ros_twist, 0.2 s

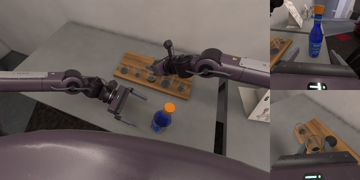R 550 1 135, 53 55 -65, 72 -69 0, 47. L 303 23 127, -17 -92 -34, -98 18 0, 110. Base. Head 10 60. Camera 121 12 615, 49 9 -87, 17 -98 0

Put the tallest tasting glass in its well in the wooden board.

right_twist: {linear: {x: 0.002, y: 0.000, z: -0.012}, angular: {x: 0.00, y: 0.00, z: 0.00}}
right_gripper: {position: 0.042}
left_twist: {linear: {x: 0.000, y: 0.000, z: 0.000}, angular: {x: 0.00, y: 0.00, z: 0.00}}
left_gripper: {position: 0.110}
cmd_vel: {linear: {x: 0.000, y: 0.000}, angular: {z: 0.00}}
head: {pan: 0.00, tilt: 0.00}
